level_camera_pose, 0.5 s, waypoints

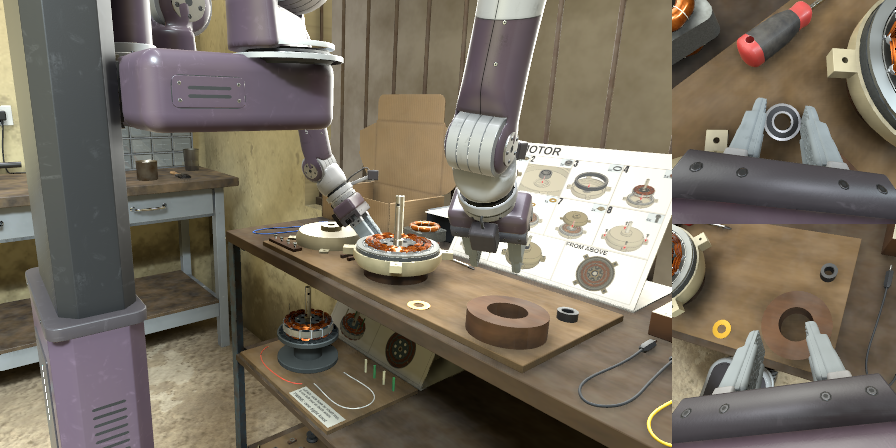R 231 213 674, 32 76 56, 87 -1 -48, 47. L 100 318 1110, 61 77 -18, -29 0 -96, 39. Base. Camera 352, 0 24 97, 100 -1 0
R558553419532576556587499452047 L525580528561577482471500404039 B500500500

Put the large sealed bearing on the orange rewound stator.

L525565525561577479467500406029
